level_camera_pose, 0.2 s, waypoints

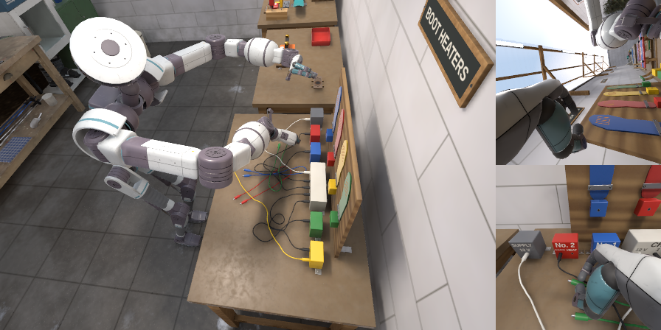R 96 1082 1010, 6 86 51, 92 15 -37, 0, tips 24 48 132, 27 75 135, 8 56 79. L 219 743 1084, 72 7 -69, 54 57 62, 11, tips 24 -36 133, 26 -80 136, 9 -54 93. Base. Camera 1127, -9 78 62, 99 11 0
R524770503506586551592515463000t500500500i500500500m500500500 L555686521572507431554557562011t500500500i500500500m500500500 B500500500

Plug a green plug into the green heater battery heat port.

R522766505506586551592515463000t500504498i500496498 L555686521572506431554557562011
